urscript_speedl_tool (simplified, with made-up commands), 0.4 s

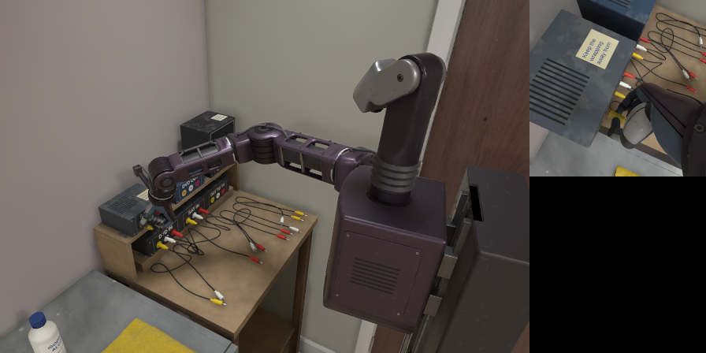R -300 661 811, -58 75 -31, 43 61 67, 0, tips 15 30 90, 15 47 91, 6 38 53, -8 36 47, -18 35 43. Base. Camera 1619, 1 51 86, 100 -3 0

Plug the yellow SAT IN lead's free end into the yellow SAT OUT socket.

speedl(in_tool([0.016, -0.003, 0.007, 0.00, 0.00, 0.00]), a=5)
rq_move(255)
set_thumb([0.000, 0.000, 0.000])
set_index([0.000, 0.000, 0.000])
set_middle([0.000, 0.000, 0.000])
set_ring([0.000, 0.000, 0.000])
set_little([0.000, 0.000, 0.000])
set_base([0.000, 0.000, 0.000])
